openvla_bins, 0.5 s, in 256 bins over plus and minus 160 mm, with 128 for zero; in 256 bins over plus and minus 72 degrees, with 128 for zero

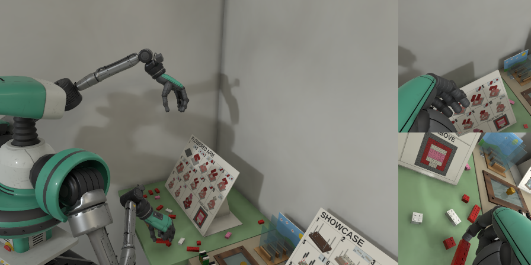R -139 403 1201, -3 92 39, 100 2 4, 27, tips 15 18 124, 15 76 125, 6 44 66, -10 40 58, -22 41 53. L -91 -91 1202, 2 100 4, -91 3 -42, 45, tips 15 -17 124, 21 -77 125, 4 -77 125, -13 -77 122, -28 -80 109. Base. Camera 878, 3 -92 -38

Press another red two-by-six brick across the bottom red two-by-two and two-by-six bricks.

98 86 212 129 96 115 31 128 128 128 128 128 128 128 129 126 128 129 126 128 129 127 128 128 128 128 128 128 120 128 128 128 128 128 128 128 128 128 128 128 128 128 128 128 128 128 128
